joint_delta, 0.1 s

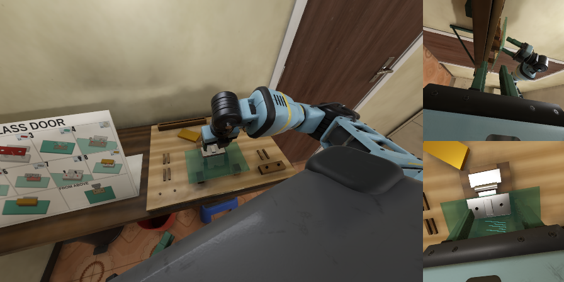R joints 88 47 -68 124 -119 100 80, 458 -208 959, 30 -6 -95, -18 -98 1, 79. L joints 20 51 -71 131 -93 -27 19, 269 45 886, 64 -77 0, 1 1 100, 24. Torso joints 451. Base. Head -27 48. Camera 158 -35 1365, 60 -30 -74, -45 -89 0

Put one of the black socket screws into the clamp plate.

R491582516549562475383460 B500500500 E501500
